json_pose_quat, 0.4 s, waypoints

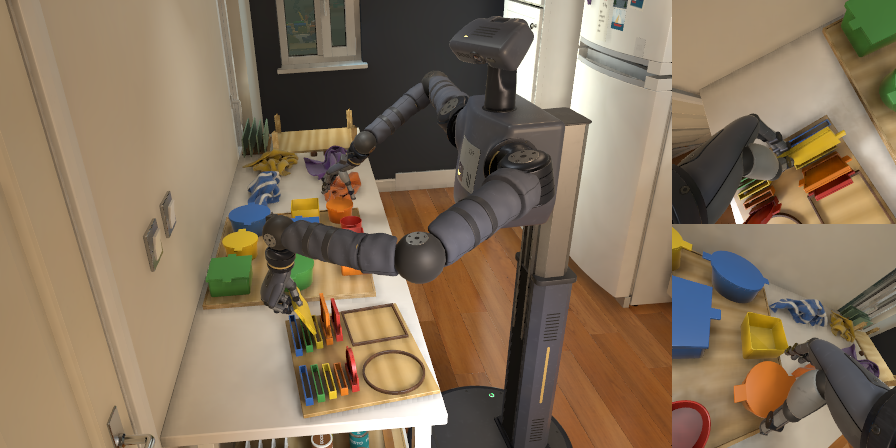R 401 -506 108, 0 0 -100, 77 -64 0, 96, tips 15 -13 123, 21 106 124, 4 107 125, -12 107 121, -28 105 102. L 579 174 137, -53 -20 -82, -83 -5 55, 0, tips 15 -40 125, 24 -51 126, 7 -52 124, -10 -42 56, -22 -42 51. Base. Camera 563 1279 894, -7 -89 -45, -99 11 -5
{"right": {"position": [0.401, -0.506, 0.108], "rotation": [0.001, 0.907, 0.422, 0.001], "gripper": 0.096, "thumb": [0.015, -0.013, 0.123], "index": [0.021, 0.106, 0.124], "middle": [0.004, 0.107, 0.125], "ring": [-0.012, 0.107, 0.121], "little": [-0.028, 0.105, 0.102]}, "left": {"position": [0.579, 0.174, 0.137], "rotation": [0.265, 0.711, -0.636, -0.139], "gripper": 0.000, "thumb": [0.015, -0.040, 0.125], "index": [0.024, -0.051, 0.126], "middle": [0.007, -0.052, 0.124], "ring": [-0.010, -0.042, 0.056], "little": [-0.022, -0.042, 0.051]}, "base": [0.000, 0.000, 0.000]}

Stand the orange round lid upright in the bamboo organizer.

{"right": {"position": [0.400, -0.506, 0.079], "index": [0.021, 0.107, 0.124], "ring": [-0.013, 0.107, 0.121]}, "left": {"position": [0.577, 0.173, 0.130], "rotation": [0.283, 0.713, -0.619, -0.169], "thumb": [0.022, -0.085, 0.096], "index": [0.017, -0.029, 0.114], "middle": [0.004, -0.035, 0.113], "ring": [-0.011, -0.042, 0.057], "little": [-0.021, -0.041, 0.052]}}
